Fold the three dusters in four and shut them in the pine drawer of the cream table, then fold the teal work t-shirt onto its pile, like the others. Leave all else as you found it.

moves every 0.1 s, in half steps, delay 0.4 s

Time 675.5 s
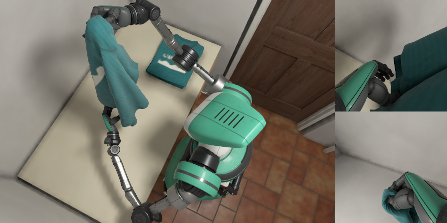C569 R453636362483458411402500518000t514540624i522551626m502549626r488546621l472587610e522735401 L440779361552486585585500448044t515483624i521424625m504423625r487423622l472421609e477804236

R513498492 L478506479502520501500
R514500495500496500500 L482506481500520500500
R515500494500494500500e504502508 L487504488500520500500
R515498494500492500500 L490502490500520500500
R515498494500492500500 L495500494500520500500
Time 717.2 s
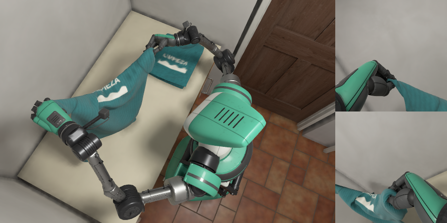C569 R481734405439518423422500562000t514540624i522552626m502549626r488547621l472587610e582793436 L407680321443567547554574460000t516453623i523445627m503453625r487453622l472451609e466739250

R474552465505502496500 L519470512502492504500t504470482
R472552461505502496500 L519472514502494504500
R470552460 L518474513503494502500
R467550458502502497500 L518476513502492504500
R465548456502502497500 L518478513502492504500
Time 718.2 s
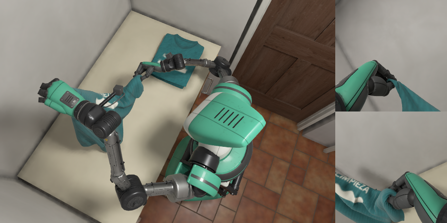C569 R464764387438527427424500565000t514540624i522552626m502549626r488547621l472587610e576804431 L415665328431560540552580470000t516453623i523445627m503454625r487453622l472451609e470728258

R480524467 L511494508502496501500
R490512483
L504498501
hold
hold
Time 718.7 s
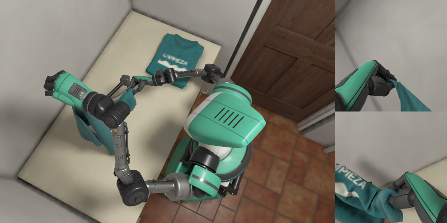C569 R455775374438531428424500565000t514540624i522552626m502549626r488547621l472587610e565811424 L419662332427558536551582474000t516453623i523445627m503454625r487453622l472451609e472725261

hold
hold
hold
Rt505531483i497482491m503491494r499503501
Rt502510494i499502499m501505499r498513502l499500500
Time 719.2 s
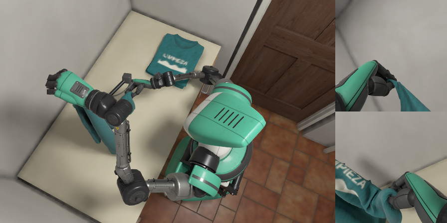C569 R453776372438531428424500565000t514540624i522552626m502549626r488547621l472587610e563812423 L420661332426557536551582475000t516453623i523445627m503454625r487453622l472451609e472725262

Rt501484500i499519500m501523500r498525501l500496500
Rt501474501i499523500m501524500r499526501l501494500
Rt500471501i499520499m502522499r500517500l501497499
Rt500485500i500512499r502506499
Rt500496500m501505500r502505498
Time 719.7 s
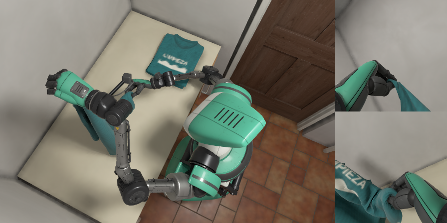C569 R453776372438531428424500565000t514540624i522552626m502550626r487548622l472587610e564812423 L420661332426557536551582475000t516453623i523445627m503454625r487453622l472451609e472725262

Ri500502500r501504499
hold
hold
hold
hold
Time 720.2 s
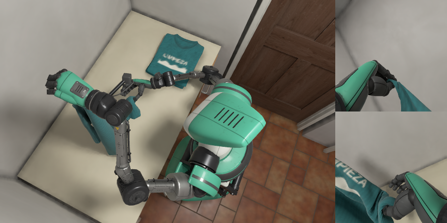C569 R453776372438531428424500565050t515513624i521579625m504579625r487576622l473581610e564812423 L420661332426557536551582475000t516453623i523445627m503454625r487453622l472451609e472725262

hold
hold
hold
hold
hold
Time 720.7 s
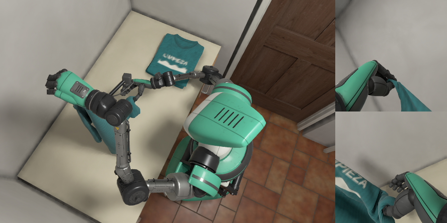C569 R453776372438531428424500565050t515514624i521580625m504579625r488580622l472582610e564812423 L420661332426557536551582475000t516453623i523445627m503454625r487453622l472451609e472725262

hold
hold
hold
hold
hold
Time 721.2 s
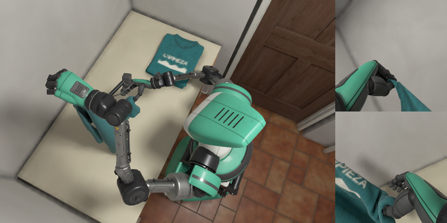C569 R453776372438531428424500565050t515514624i521580625m504579625r488580622l472582610e564812423 L420661332426557536551582475000t516453623i523445627m503454625r487453622l472451609e472725262

hold
R510502510500502500500
R520504523499502502500
R532506537496504502500e557490517
R541510546
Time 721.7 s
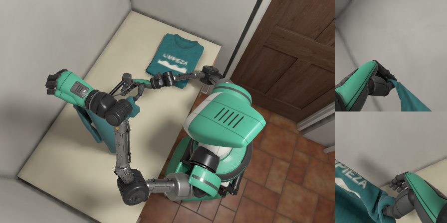C569 R453776372438531428424500565050t515514624i521580625m504579625r488580622l472582610e564812423 L420661332426557536551582475000t516453623i523445627m503454625r487453622l472451609e472725262

R546512549498504503500
R546512549498504503500
R544512548496504502500
R541510548
R534508538499502502500
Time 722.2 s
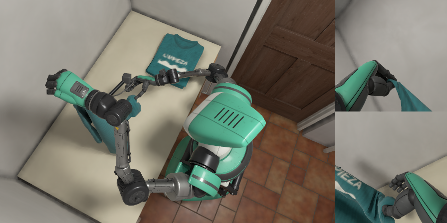C569 R458777378436529429426500567050t515514624i521580625m504579625r488580622l472582610e575811426 L420661332426557536551582475000t516453623i523445627m503454625r487453622l472451609e472725262

R525506526499502502500
R514504515
hold
R500498500
hold
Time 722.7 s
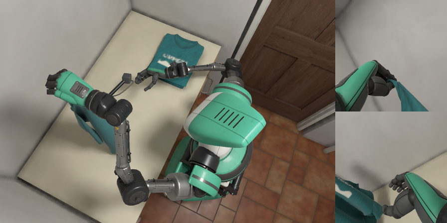C569 R470781392433527431428500570050t515514624i521580625m504579625r488580622l472582610e595804429 L420661332426557536551582475000t516453623i523445627m503454625r487453622l472451609e472725262

hold
hold
hold
hold
hold
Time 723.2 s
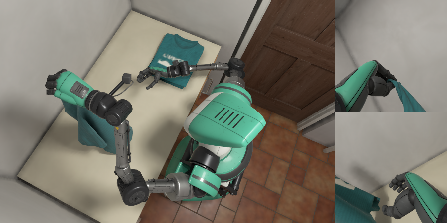C569 R472781394433526431428500570050t515514624i521580625m504579625r488580622l472582610e599802429 L420661332426557536551582475000t516453623i523445627m503454625r487453622l472451609e472725262

hold
hold
hold
hold
hold
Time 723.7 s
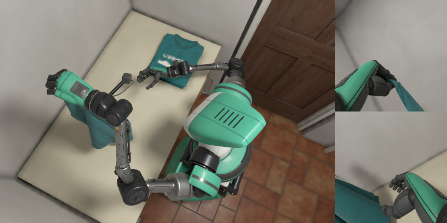C569 R472781393433526431428500570050t515514624i521580625m504579625r488580622l472582610e599802429 L420661332426557536551582475000t516453623i523445627m503454625r487453622l472451609e472725262

hold
hold
hold
hold
hold
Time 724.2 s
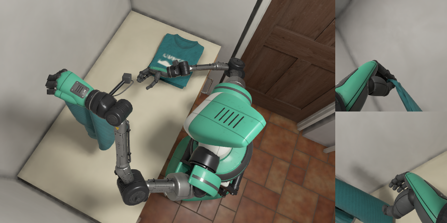C569 R472781393433526431428500570050t515514624i521580625m504579625r488580622l472582610e599802429 L420661332426557536551582475000t516453623i523445627m503454625r487453622l472451609e472725262

hold
hold
hold
hold
hold
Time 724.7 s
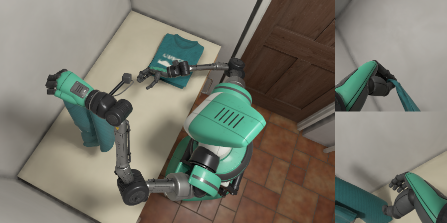C569 R472781393433526431428500570050t515514624i521580625m504579625r488580622l472582610e599802429 L420661332426557536551582475000t516453623i523445627m503454625r487453622l472451609e472725262

hold
hold
hold
hold
hold
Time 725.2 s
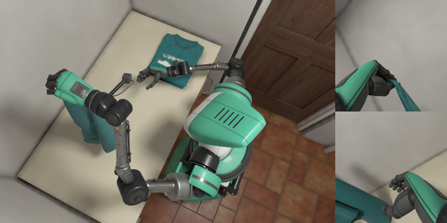C569 R472781393433526431428500570050t515514624i521580625m504579625r488580622l472582610e599802429 L420661332426557536551582475000t516453623i523445627m503454625r487453622l472451609e472725262

hold
hold
hold
hold
hold
